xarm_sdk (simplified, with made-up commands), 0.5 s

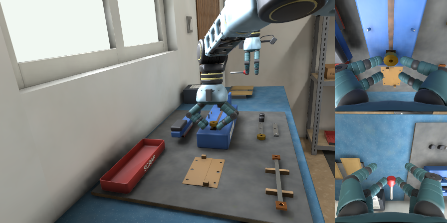R 483 -162 164, 0 0 -100, -24 97 0, 57, tips 19 -37 131, 19 37 131, -19 16 131, -19 -16 131. L 467 284 67, -3 14 -99, -97 -23 0, 29, tips 18 23 109, 19 -23 109, -19 -23 109, -19 23 109. Base. Camera 195 865 336, 56 -77 -30, -82 -56 -10
right.set_servo_cartesian([483.0, -162.3, 164.4, 179.9, 0.0, -166.1])
right.set_gripper_position(436)
right.move_thumb(18.6, -36.9, 130.9)
right.move_index(18.6, 36.6, 130.8)
right.move_middle(-18.6, 15.9, 130.7)
right.move_ring(-18.6, -15.7, 130.7)
left.set_servo_cartesian([467.3, 284.1, 66.6, -179.9, 8.3, -76.6])
left.set_gripper_position(224)
left.move_thumb(18.5, 22.9, 108.7)
left.move_index(18.6, -22.8, 109.1)
left.move_middle(-18.6, -23.1, 109.0)
left.move_ring(-18.6, 22.7, 108.7)
base.move(0.0, 0.0, 0.0)

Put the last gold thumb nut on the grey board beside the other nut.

right.set_servo_cartesian([482.9, -162.1, 164.5, 179.9, 0.0, -166.1])
right.set_gripper_position(439)
right.move_thumb(18.6, -37.0, 130.9)
right.move_index(18.6, 36.9, 130.8)
right.move_middle(-18.6, -1.0, 124.1)
right.move_ring(-18.6, 1.3, 123.5)
left.set_servo_cartesian([467.8, 281.9, 68.1, -179.8, 8.2, -76.5])
left.set_gripper_position(225)
left.move_index(18.6, -22.8, 108.9)
left.move_middle(-18.6, -23.2, 108.9)
left.move_ring(-18.6, 22.7, 108.6)
base.move(-0.1, 0.0, 0.0)
